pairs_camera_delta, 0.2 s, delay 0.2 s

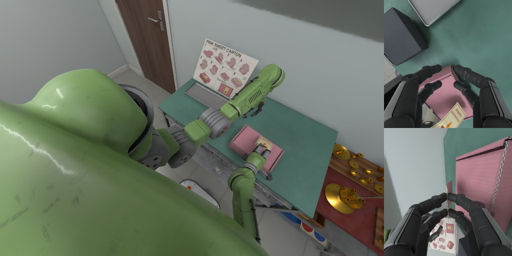R 352 106 641, 67 -44 60, -22 66 72, 0, tips 19 -7 146, 18 5 146, -18 5 146, -18 -6 146. L 321 -85 739, 0 49 87, 96 -24 13, 24, tips 19 20 147, 18 -20 147, -18 -20 147, -18 20 146. Base. Camera 1559, 0 -49 -87

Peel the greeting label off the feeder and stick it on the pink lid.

R: position x=+4 y=+3 z=+6 grip=+1 thumb thumb_x=+0 thumb_y=+7 thumb_z=-4 index index_x=+0 index_y=-11 index_z=-6 middle middle_x=+0 middle_y=-13 middle_z=-6 ring ring_x=+0 ring_y=+13 ring_z=-6 | L: position x=+5 y=+11 z=-6 rotation rx=+0.0 ry=+1.7 rz=+3.1 grip=+1 index index_x=+0 index_y=-1 index_z=+0 middle middle_x=+0 middle_y=+0 middle_z=+1 ring ring_x=+0 ring_y=+0 ring_z=+1 | base forward=+0 left=+0 turn_left=+0.0
